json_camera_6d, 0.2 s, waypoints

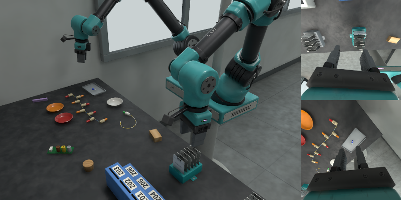R -375 -225 1352, -13 84 52, 0 -53 85, 28. L 126 108 755, -2 86 50, -40 -47 79, 56. Camera 693, 0 -86 -51
{"right": {"position": [-0.375, -0.225, 1.352], "rotation": [-0.992, -0.111, -0.067, 0.002, -0.529, 0.849], "gripper": 0.028}, "left": {"position": [0.126, 0.108, 0.755], "rotation": [-0.916, 0.187, -0.355, -0.400, -0.467, 0.788], "gripper": 0.056}}

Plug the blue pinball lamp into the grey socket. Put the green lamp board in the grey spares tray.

{"right": {"position": [-0.365, -0.195, 1.370], "rotation": [-0.979, -0.205, 0.008, 0.116, -0.523, 0.844], "gripper": 0.028}, "left": {"position": [0.072, 0.110, 0.778], "rotation": [-0.935, 0.148, -0.321, -0.352, -0.483, 0.802], "gripper": 0.056}}
